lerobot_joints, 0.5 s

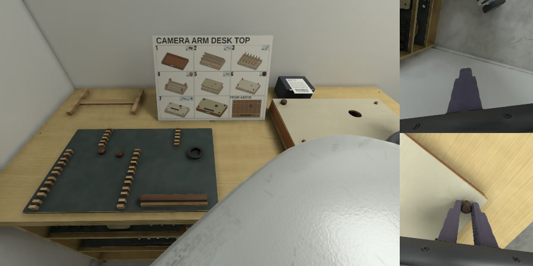R joints 89 128 -84 55 -92 94 29, -59 -789 89, 0 0 -100, -98 21 0, 21. L joints 93 82 -73 123 101 -106 114, 336 368 160, 0 0 -100, -95 31 0, 0. Torso joints 356. Base. Head -42 46. Camera 130 -54 466, 52 -46 -72, -67 -74 0
{"right_j1.pos": 89.2, "right_j2.pos": 128.5, "right_j3.pos": -84.3, "right_j4.pos": 55.5, "right_j5.pos": -92.5, "right_j6.pos": 94.3, "right_j7.pos": 29.2, "right_grip.pos": 16, "left_j1.pos": 93.0, "left_j2.pos": 82.3, "left_j3.pos": -73.0, "left_j4.pos": 122.9, "left_j5.pos": 101.3, "left_j6.pos": -106.5, "left_j7.pos": 114.5, "left_grip.pos": 0, "t1.pos": 356.4, "forward.pos": 0.0, "left.pos": 0.0, "turn_left.pos": 0.0, "pan.pos": -42.0, "tilt.pos": 46.0}

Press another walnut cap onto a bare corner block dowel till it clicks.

{"right_j1.pos": 90.1, "right_j2.pos": 128.0, "right_j3.pos": -85.8, "right_j4.pos": 54.4, "right_j5.pos": -92.6, "right_j6.pos": 93.1, "right_j7.pos": 28.7, "right_grip.pos": 0, "left_j1.pos": 93.0, "left_j2.pos": 82.3, "left_j3.pos": -73.0, "left_j4.pos": 122.9, "left_j5.pos": 101.3, "left_j6.pos": -106.5, "left_j7.pos": 114.5, "left_grip.pos": 0, "t1.pos": 356.4, "forward.pos": 0.0, "left.pos": 0.0, "turn_left.pos": 0.0, "pan.pos": -42.0, "tilt.pos": 46.0}
